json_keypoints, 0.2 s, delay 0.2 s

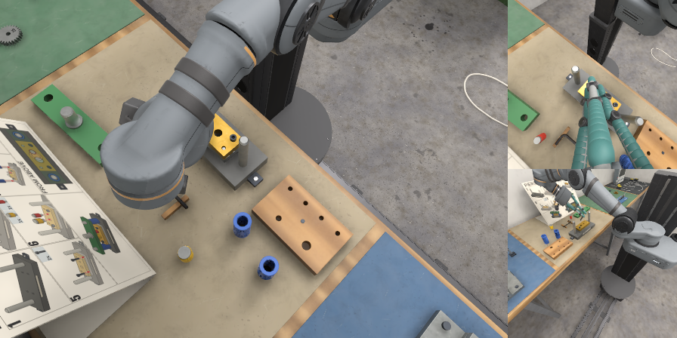R 96 -439 1003, -45 56 -69, 22 82 52, 15. Base. Camera 405 -645 1564, -24 31 -92, 71 70 5
{"arm": {"points": [149.9, -505.9, 1086.0, 91.6, -453.3, 993.6, 99.4, -424.3, 1011.9]}, "base": [0.0, 0.0, 0.000]}

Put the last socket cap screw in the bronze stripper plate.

{"arm": {"points": [130.7, -485.8, 1064.3, 62.9, -415.0, 994.4, 72.9, -399.6, 1003.3]}}
